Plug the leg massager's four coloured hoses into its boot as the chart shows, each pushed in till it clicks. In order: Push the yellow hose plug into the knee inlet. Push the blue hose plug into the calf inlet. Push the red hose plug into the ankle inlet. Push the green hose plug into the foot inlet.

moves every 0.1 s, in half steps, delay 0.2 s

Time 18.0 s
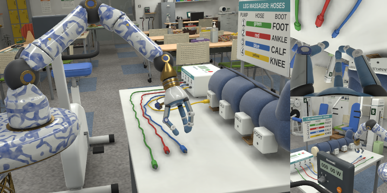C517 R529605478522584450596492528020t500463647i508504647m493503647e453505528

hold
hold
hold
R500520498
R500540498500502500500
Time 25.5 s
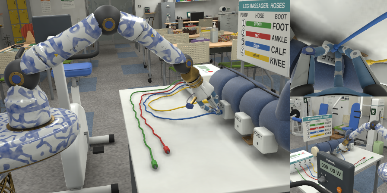C517 R566605530553583518481491598013t500470644i506502647m494501647e469510493

Rt500502502
Rt500507503i498499499
Rt500506502i499499499
Rt500503501
hold
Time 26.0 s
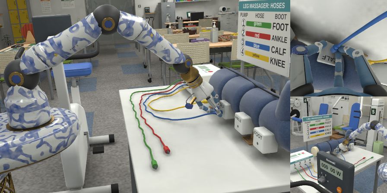C517 R565605530553583518481491598022t500461645i508505647m493504647e469510493

Rt500500501
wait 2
R484482500500502500500
R466466500500508500500
R450460489498526502500
R442464471498544502500
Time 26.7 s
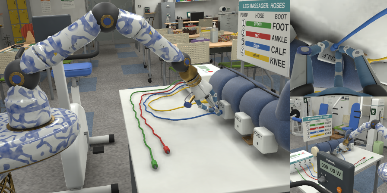C517 R562602530554582517483491598020t500463647i507504647m493504647e466505494

R439474453500552500500
R439484439500556500500
R441492433498556502500
R441494433498556502500
R443496433498556502500
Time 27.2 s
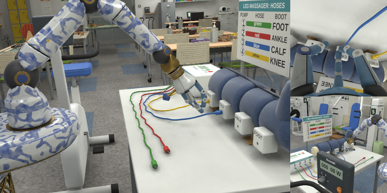C517 R546596515555583491529490595020t500463647i507504646m493504647e450492513

R445498431498556502500
R445502431498556500500
R443502431498556500500
R445504431498554502500
R445506429498556502500
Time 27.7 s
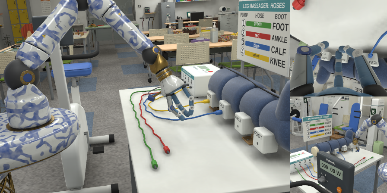C517 R530596496544583466573490568020t500463647i507504646m493504647e442491523

R445510429498556502500e504518522
R447516435498554502500
R461534450498550502500
R480548472498542500500
R492534488500526500500
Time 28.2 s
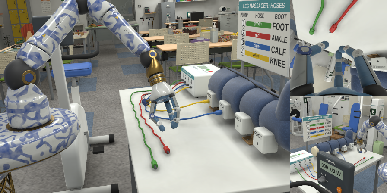C517 R516601478521584449597491524020t500463647i507504646m493504647e444496528

hold
hold
R500500500
hold
hold
R500520502500496500500
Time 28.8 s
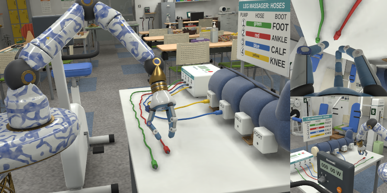C517 R515605476515584447599491513020t500463647i507504646m493504647e448500529

R500540506500492500500
R500544504500492500500
R500536502500494500500
R500526500
R500520500
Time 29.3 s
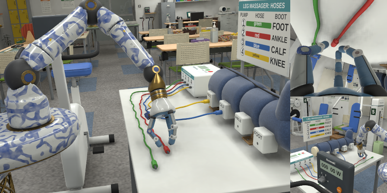C517 R515614477517584448598491518020t500463647i507504646m493504647e451505531

R500510500
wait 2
Rt500503500i498499500m503498500
Rt500505500i496498500m504498500
Rt500505500
Rt500505500m503499499
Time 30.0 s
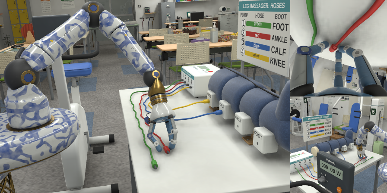C517 R515616477517584448598491519019t500464647i507504647m493504647e452506532

Rt500505500
Rt500506500
Rt500506500
R500496500500498500500t500501499i496499498m505498497
R500480500500492500500t500514494i480489486m521489485
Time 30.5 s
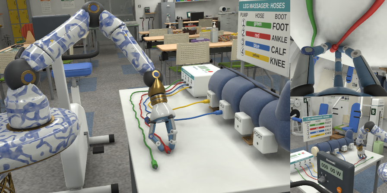C517 R515616477517584448598491519013t500472647i506503648m493503648e452506532

R506464502500482500500t500527486i467481469m534481468
R524462508500466500500t500535479i460477454m541478453
R542470516500452500500t500534480i460478455m540479455
R552482519500446500500
R556490519500446500500m540478455
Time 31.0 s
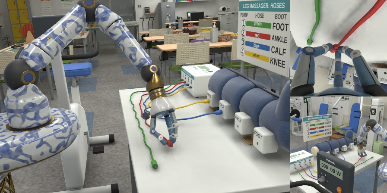C517 R519609478527584453592491538007t500475645i505502646m495501647e448499527

R560496519500446500500
R560498519502446502500
R560500519502446500500
R560500517502446500500t500531482
R562502519502444500500
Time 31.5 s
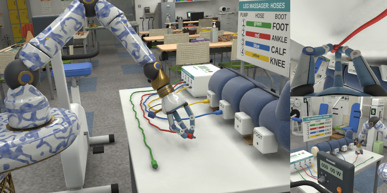C517 R535607485546584472562492578007t500476645i505502647m495502647e453496514

R562502517504444500500
R562502515504444500500
R564502511504446500500
R560502505504450498500
R552500501504456498500
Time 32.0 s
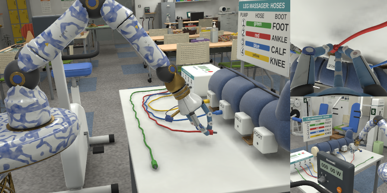C517 R552608490553584498515493599007t500476645i504502646m495501647e462500482

R532498498504474498500
hold
hold
hold
hold
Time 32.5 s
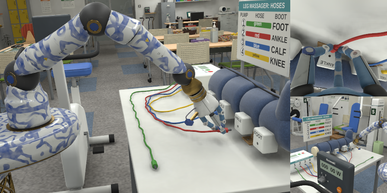C517 R561608491553584513490491599007t500476645i504502646m495501647e465509466

hold
R500500502
hold
R500500502
hold
hold
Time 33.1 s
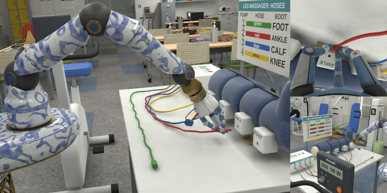C517 R561608492553584513490491599007t500476645i504502646m495501647e465509466

hold
R516490500498490502500
R530480502498482504500
R528486500500488502500
R520494502502496500500
R516498502
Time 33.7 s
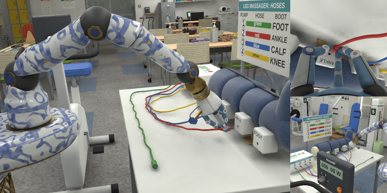C517 R565606492550585516482492598007t500476645i504502646m495501647e466514462

R514500500
R514500502
R514498500
R514500500
R514500502
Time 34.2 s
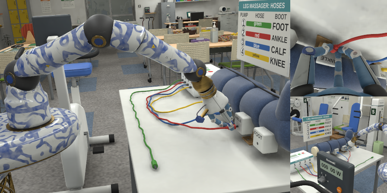C517 R569606493550585517481491598007t500476644i505502647m496502647e468517462

R512498502
R514500502
R516500502
R516500502
R518500502t500531482
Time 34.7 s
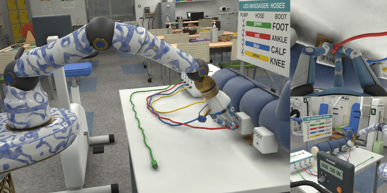C517 R570606493549585517482491598007t500476644i505502647m496502646e469519462

R516500500
hold
hold
R506500500
R500500500
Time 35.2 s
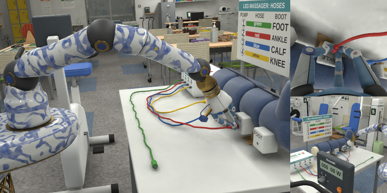C517 R572606493549585517482491598006t500477644i506503647m496502646e469520463

R498500500
R496500498
R496500498
hold
hold
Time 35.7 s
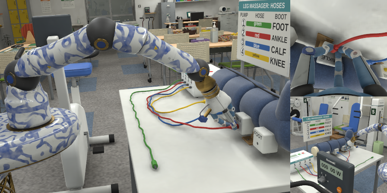C517 R571606493550585518481491598007t500476644i505503647m496502647e469519462

Rt500495499i490494492m511494491
Rt500479500i502501500m498502500
Rt500480499
Rt500479499m499503500
Rt500497501
Rt500506502i500499499
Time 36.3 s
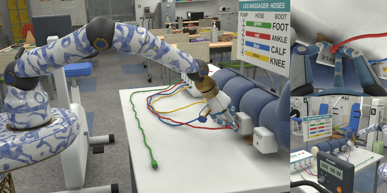C517 R571606493550585518481491598025t500456644i507505647m493504647e469518462

Rt500511502i499498498
Ri499497498
Ri498496497
Ri498495498
Rt500501500
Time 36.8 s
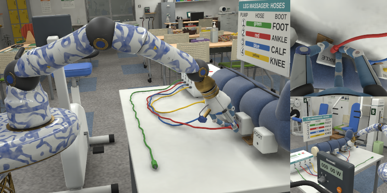C517 R571606493550585518481491598019t500464646i507504646m493505647e469518462

Ri497496499
R498496500i496496500
R484482502500502500500i496497500
R466466500498506500500i496498500
R446460493498524500500t500499501i498501500
R432464481500544500500i500502500
R424476469500552502500t500498501i501502500
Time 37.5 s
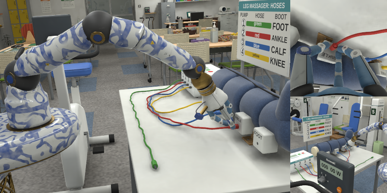C517 R565601492551585514486492599017t500465645i506501647m492504647e463507465

R422488459498554502500i501502499
R421494455498554502500
R421494453498556502500
R421496451498556500500
R423498453496556500500
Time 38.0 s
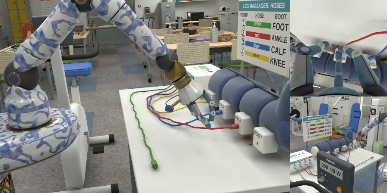C517 R544596481552585489534491593020t500463647i507503647m492505647e451488488

R421500453496556502500
R421500453498556502500
R423502451498556500500
R425506451496556500500
R423510451496556502500
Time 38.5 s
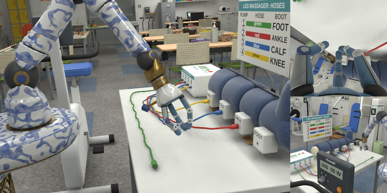C517 R523596467540584465576490564020t500463647i507504647m492505647e444484505

R427516453498554502500
R446534467498550500500
R470548482498542500500
R486534490498526502500
hold
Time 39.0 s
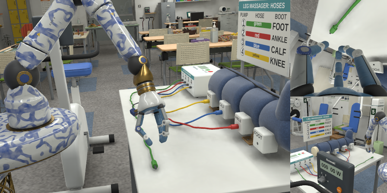C517 R505602456519584449597491521020t500463647i507504647m492505647e447489512

R498500500500502500500
hold
R500504500
R500520498
R500538496
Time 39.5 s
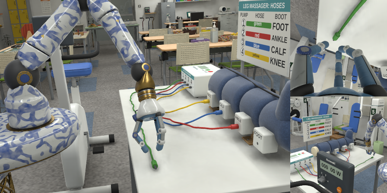C517 R504605455515584447599491513020t500463647i507504647m492505647e449491513

R502542498
R500536500
R500528500500500500500
R500520500
hold
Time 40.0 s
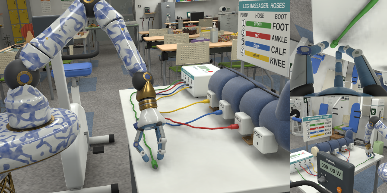C517 R504614454514584447599491513020t500463647i507504647m492505647e455498516

hold
hold
Rt500503500i497499500m503498500
Rt500505500i496498500m504497500
hold
R500500500t500505500
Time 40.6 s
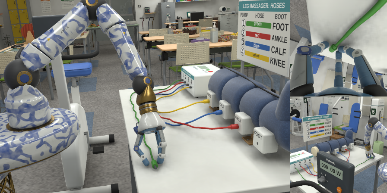C517 R504616454514584447599491513018t500465647i507503647m493504648e455499516

Rt500505500
Rt500505500
Rt500505500
R500498500t500506498i489495494m512494493
R502482500500494500500t500520491i473486479m528485478
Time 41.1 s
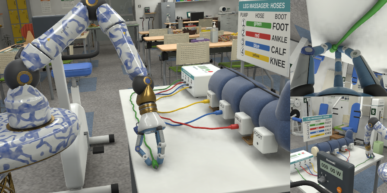C517 R504616454514584447599491513012t500471647i506502648m493503648e455499516

R506466500500486500500t500531482i462479460m539479459
R528464500500472500500t500529484i463480462m537480462
R550470497500458500500t500529485i463480462m537480462
R564480499500450500500t500528485
R570488499500448500500t500529484i462479459m539480459
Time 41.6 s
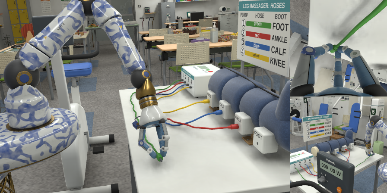C517 R510609454525584451594491533007t500475645i505502647m495501647e452494512

R572494499502450500500t500532481i460478454m541478454
R570498499502450500500
R572500499502448500500
R572502499502448500500
R572502499502448500500
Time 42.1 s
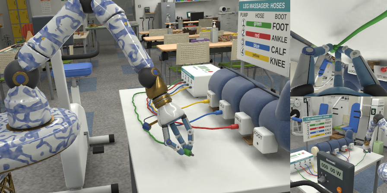C517 R530608455544584468568492573007t500475645i505502647m495501647e456493496

R572502499502448500500
R574500499504448498500
R574498499504448498500
R576498499502448498500
R574498499504450496500
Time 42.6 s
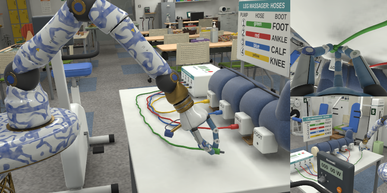C517 R551608456552585493525493597007t500476645i505502647m495501647e457502459

R564500499504456496500
R550502499502464498500t500531482
R528504500502480498500
hold
R500500500
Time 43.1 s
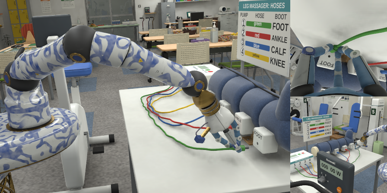C517 R566608457552585512490492599007t500476645i505502647m495501647e459524439

hold
R504498502500498500500
R516490504500488500500
R526482506500482500500
R524488502502486500500
